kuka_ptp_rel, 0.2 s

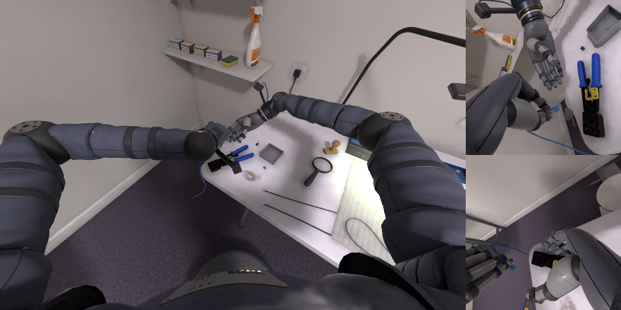R joints 81 32 -97 65 143 -62 17, 561 -52 876, -69 63 -37, 71 48 -51, 80, tips 15 -1 124, 21 94 125, 4 95 125, -13 95 122, -28 96 107. L joints 85 26 -96 120 29 -81 57, 515 15 893, 38 24 -89, -78 61 -17, 0, tips 15 -40 124, 16 -52 126, 6 -45 63, -10 -43 56, -22 -42 50. Torso joints 615. Base. Head -6 52. Camera 125 -8 1320, 62 -6 -78, -10 -100 0

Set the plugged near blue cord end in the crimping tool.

R: PTP_REL {A1 -5.13, A2 -0.93, A3 5.89, A4 -1.55, A5 0.61, A6 -2.80, A7 3.11}
L: PTP_REL {A1 0.05, A2 0.09, A3 0.16, A4 0.05, A5 0.12, A6 0.10, A7 0.09}
